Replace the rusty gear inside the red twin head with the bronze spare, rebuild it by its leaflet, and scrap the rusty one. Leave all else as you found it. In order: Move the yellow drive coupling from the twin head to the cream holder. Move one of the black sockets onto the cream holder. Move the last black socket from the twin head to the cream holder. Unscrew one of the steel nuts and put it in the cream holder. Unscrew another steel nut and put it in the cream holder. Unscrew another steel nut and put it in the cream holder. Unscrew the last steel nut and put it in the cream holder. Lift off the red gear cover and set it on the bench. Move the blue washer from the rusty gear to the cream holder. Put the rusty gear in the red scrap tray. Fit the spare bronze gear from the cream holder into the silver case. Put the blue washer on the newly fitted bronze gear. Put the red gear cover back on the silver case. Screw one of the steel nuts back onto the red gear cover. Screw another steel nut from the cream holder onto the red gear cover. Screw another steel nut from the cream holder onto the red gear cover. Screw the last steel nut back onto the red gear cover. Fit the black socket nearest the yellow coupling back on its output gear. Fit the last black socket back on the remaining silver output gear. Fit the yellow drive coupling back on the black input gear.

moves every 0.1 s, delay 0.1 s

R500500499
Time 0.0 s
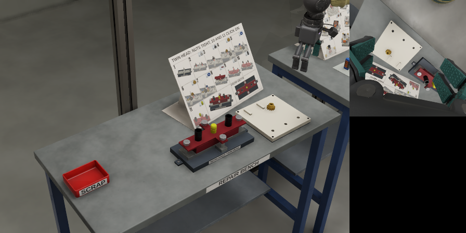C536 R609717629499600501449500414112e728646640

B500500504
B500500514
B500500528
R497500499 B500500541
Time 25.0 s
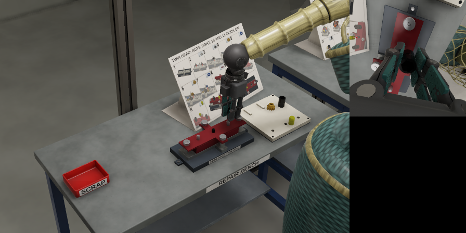C536 R549762616499600500560501420023e657664643

R545500527e555518500
R544500527e553520498
R544500527e553523496
R545500526e553524493
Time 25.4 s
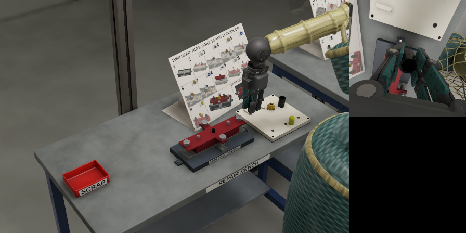C536 R569762628499600500560501420023e682672642

R545499526e551529492
R544499526
R544500527
R544501527
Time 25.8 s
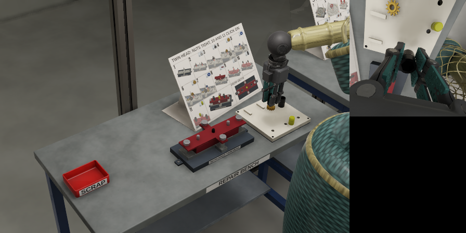C536 R588762639499600500560501420023e706685639

R542506526
R538515523
R529526517
R518536510
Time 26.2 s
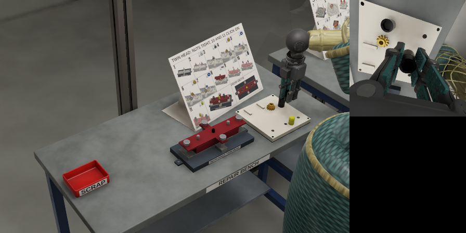C536 R606767650499600500560501420023e724703633

R509537505
R503532502
R500523500e499507502
R500514499
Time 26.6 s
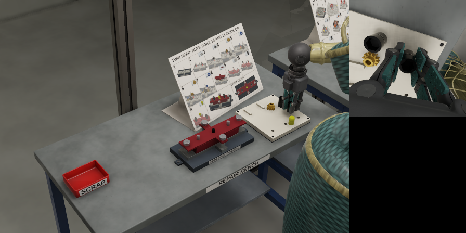C536 R609782652500600501560501420023e728710632

R500507499
R500502499
R499501499
hold
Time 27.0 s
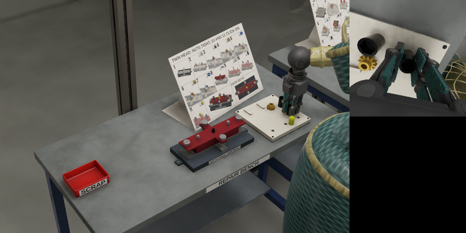C536 R609784652500600501560501420023e728712632

hold
R499501500500500500514
hold
hold
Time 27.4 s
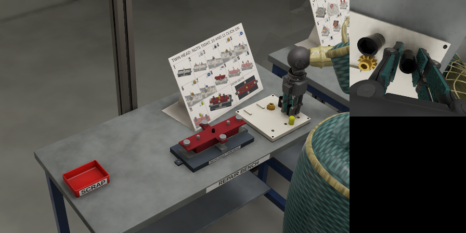C536 R609785652500600501560501420036e727712632

R500500499
R500492499
R500478499
R497466498500503500500
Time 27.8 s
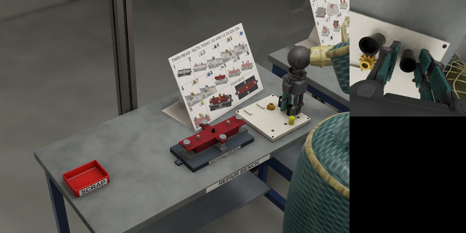C536 R609782652500600501560501420037e727712632

R492461495500510500500
R483465490500520500500
R472474483500529499500
R463484477500533499500
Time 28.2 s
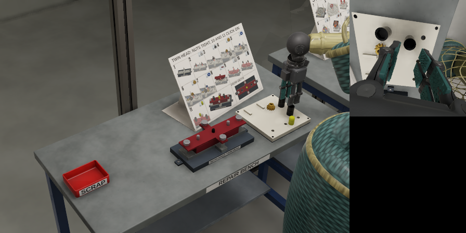C536 R604767649499600501541501409037e725705632

R457493474500534500500e458456513
R456498473500535501500e453460512
R456500473500535501500e450461510
R455499473500534501500e447462508
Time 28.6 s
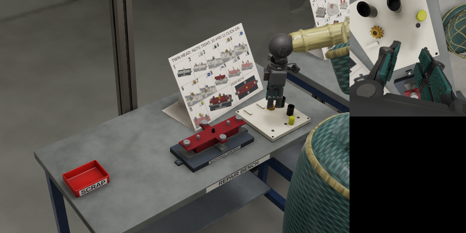C536 R586764638501600502490502401037e707685638

R454499472500534501500e445465506
R454499472500535501500e444467503
R454500472499535501500e443469500
R455500472499535502500e443471496
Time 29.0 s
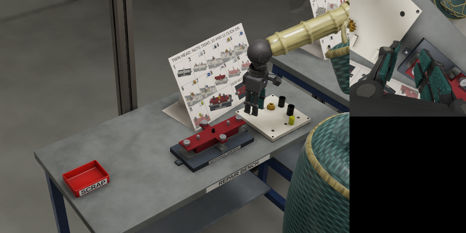C536 R566764626501600502441502419037e682669641

R455500472500535501500e443473493
R455499472500535501500e442475490
R454500473500534501500e443476487
R455500473500534501500e443477483
